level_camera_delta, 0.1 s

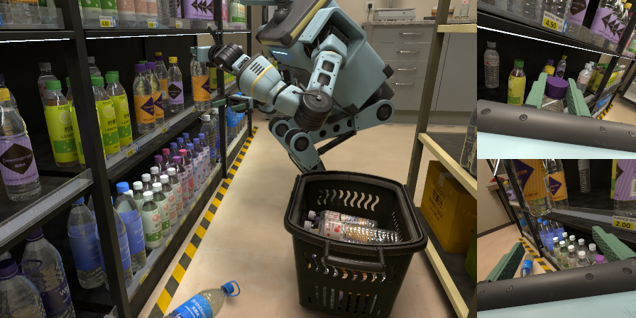R -66 294 1396, -71 4 -70, -70 -1 71, 110. L -146 62 1279, -57 -9 82, 82 -1 57, 31. Base. Camera 843, -1 35 94, 100 2 0

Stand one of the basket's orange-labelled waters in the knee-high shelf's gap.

R500500500500500500500 L494494503500499500490 B500500500
